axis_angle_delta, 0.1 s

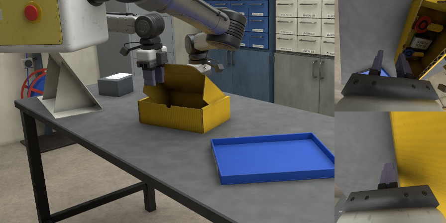R 608 -211 86, 0 0 -100, -96 27 0, 0. L 373 -137 179, 1 0 -100, 96 -27 1, 34. Base. Camera -908 -695 484, 89 36 -28, 36 -93 -7

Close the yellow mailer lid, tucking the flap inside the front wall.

right position: -0.5 0.1 -1.2; rotation: 0.05 -1.00 -0.01 0.2; gripper: 0.0
left position: 0.3 0.0 -0.4; rotation: -0.03 0.73 -0.68 0.7; gripper: 3.4
base: 0.0 0.0 0.0
